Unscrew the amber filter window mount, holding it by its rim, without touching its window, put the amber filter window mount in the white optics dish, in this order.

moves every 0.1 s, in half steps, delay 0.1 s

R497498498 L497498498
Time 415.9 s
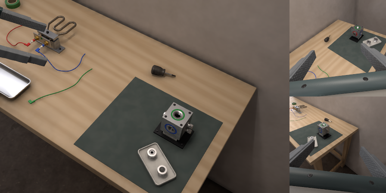C552 R580660298488543589599506510128e544693200 L443655413585550517520498402128e324680405

R497492498 L497492498
R498478499e502480501 L498480499e502482501
R498458499e502460501 L498460499e502464501
R497442501e502444501 L498444499e502448501
R496436500e503440499 L497438498e502442501
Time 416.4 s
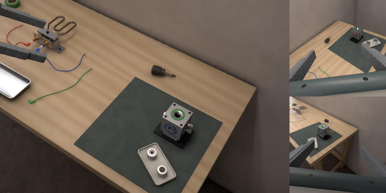C552 R581654298488543589599507510128e545687200 L443650413585550517520498402128e324675405

R496438500e503442499 L496440500e502444501
R497448498e500448500 L496450500e499452497
R497466498e496464500 L496466500e498466496
L497484498
hold
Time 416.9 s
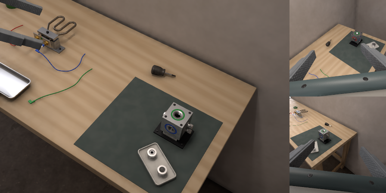C552 R580645298488543589599506510128e544677200 L442640413585550517520498402128e324665405

L498498499
hold
hold
L501500498501500498500
L516514496508506498500
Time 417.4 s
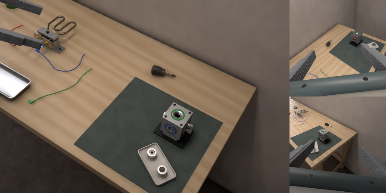C552 R580645298488543589599507510128e544678200 L443641413585549517520498402128e324665405

L538530494515512495500
L564552493525518493500
L586566491531522490500
L596576488536526489500
R498498499 L600580486537526487500
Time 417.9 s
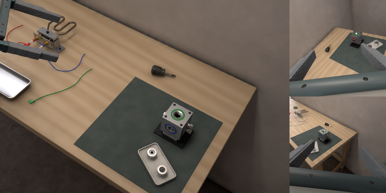C552 R580645298488543589599507510128e544677200 L459653412590541512505518402128e331677402

L600580486538528485500
L600582486538528485460
L602582487537528487460
L602582487537526487460
L602582487537526487460
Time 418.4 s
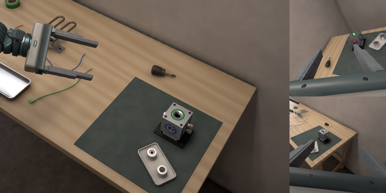C552 R580645298488543589599506510128e544677200 L480670409595531504490542410088e343691396

L600582486539526488460
L600582486539528488460
L600582486540528486500
L598582485537528487460
L596582486537526487500
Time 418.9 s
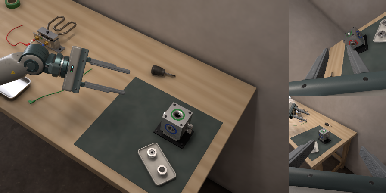C552 R580645298488543589599506510128e544677200 L503688406597523491477568430043e358696394

L589576486537526487500
L581572487536524489500
L566566485528520491500
L551558483522514494500
L535550483516510496500
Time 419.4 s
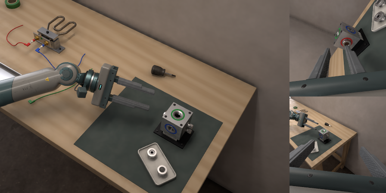C552 R581645298488543589599507510128e544677200 L520704403596519479473584452043e375700389

L525538484511506497500
L513524489506504497500
hold
hold
hold
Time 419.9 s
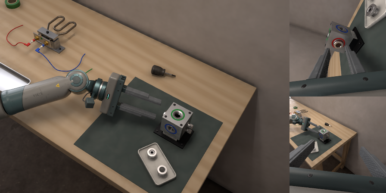C552 R580645298488543589599506510128e544677200 L524710401596518477473587458043e380703385

hold
hold
hold
L496494500
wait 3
L506502494506500497500
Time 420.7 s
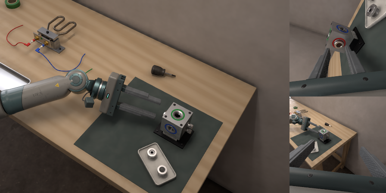C552 R580645298488543589599507510128e544677200 L523709401596518477473587458043e380703386

L517508491513500494500
L522508485511500493500
L522504485
L516500488
L511500493
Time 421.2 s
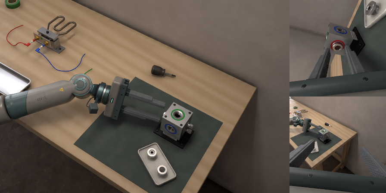C552 R581645298488543589599507510128e544677200 L528711399596516478476590463043e384704383

L506498494
hold
hold
L498496499502500501460
L497496501502500501460
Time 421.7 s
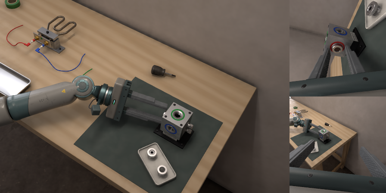C552 R580645298488543589599506510128e544677200 L529711398596516478476590463037e384704382

L496496500500500500463
hold
hold
hold
L497498498471500518500e501454547
L497500498441500538500e506420575
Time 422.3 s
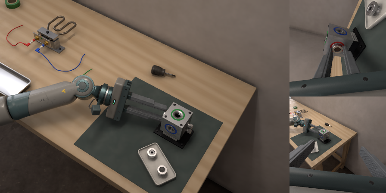C552 R580645298488543589599506510128e544677200 L529711398595519477472585456029e384703384

L495502497413502556500
L493502496398500566500
L493502496392500572500
L492502493391500574500
L492500493395500571500
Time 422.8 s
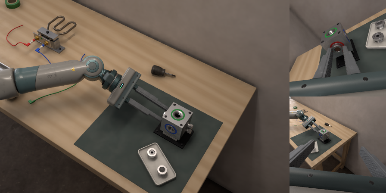C552 R581645298488543589599507510128e544678200 L528712398580536452446510417029e393684397

L492500493402500566500
L492498493423500555500
L492498493446500538500
L494498494483500513510
L495500497525500484508
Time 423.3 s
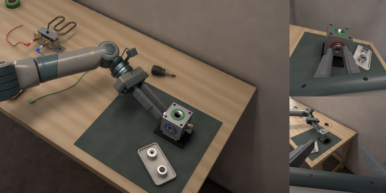C552 R581645298488543589599507510128e544678200 L528712397570533436450458424039e410674395

L497500498565500459500
L498500503591500441500
L502498504606500431500
L502496504612500425500
L501492503610500425500
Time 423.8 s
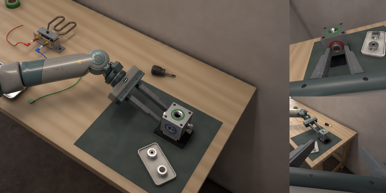C552 R580645298488543589599507510128e544678200 L529712397586535462450541424037e391685397

L499492502606500427500e448594445
L498492503594500436500e474604421
L498494503570498455500e492586426
L499496502533498478463e500540463
L498498499483500509500e501466531
